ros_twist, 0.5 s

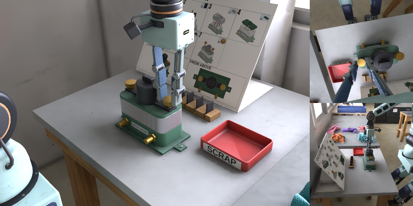R 410 -65 139, 0 0 -100, -10 99 0, 29. Camera -55 -538 513, 57 64 -51, 73 -68 -5

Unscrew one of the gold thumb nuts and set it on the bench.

twist: {linear: {x: 0.000, y: 0.001, z: 0.000}, angular: {x: 0.00, y: 0.00, z: 1.95}}
gripper: {position: 0.019}
